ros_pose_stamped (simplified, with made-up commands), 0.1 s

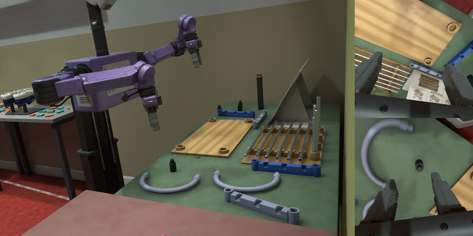R 464 -218 199, 5 4 -100, -68 73 -1, 53. L 423 281 366, 15 5 -99, -31 95 0, 94. Base. Camera 1162 -1149 543, -52 81 -27, 86 50 -12
right_pose: {position: {x: 0.4638, y: -0.2181, z: 0.1991}, orientation: {x: -0.368, y: 0.929, z: 0.006, w: 0.032}}
right_gripper: {position: 0.0530}
left_pose: {position: {x: 0.4231, y: 0.2814, z: 0.3663}, orientation: {x: -0.159, y: 0.984, z: 0.012, w: 0.079}}
left_gripper: {position: 0.0940}
base: {forward: 0.0000, left: 0.0000, turn_left: 0.000}

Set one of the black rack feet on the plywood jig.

right_pose: {position: {x: 0.4797, y: -0.1966, z: 0.1360}, orientation: {x: -0.384, y: 0.923, z: 0.002, w: 0.019}}
left_pose: {position: {x: 0.4234, y: 0.2814, z: 0.3662}, orientation: {x: -0.159, y: 0.984, z: 0.012, w: 0.079}}
